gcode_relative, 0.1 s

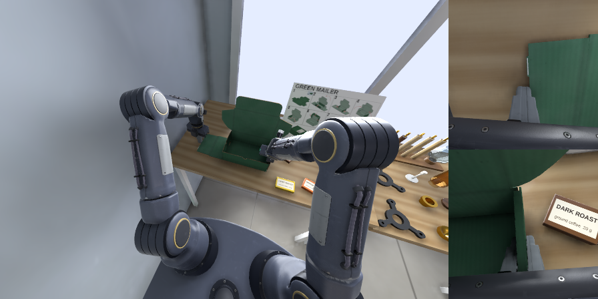R 560 -51 806, 53 1 -85, 1 -100 0, 9. L 542 343 792, 0 1 -100, -13 -99 -1, 0. Base. Camera 43 26 1446, 58 20 -79, 32 -95 0

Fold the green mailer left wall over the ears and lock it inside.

T1 G91 G1 X0.0 Y0.0 Z0.0 A0.0 B0.0 C0.0 S6.5
T2 G91 G1 X-0.7 Y-0.4 Z4.3 A-0.4 B-3.3 C0.1 S0.0
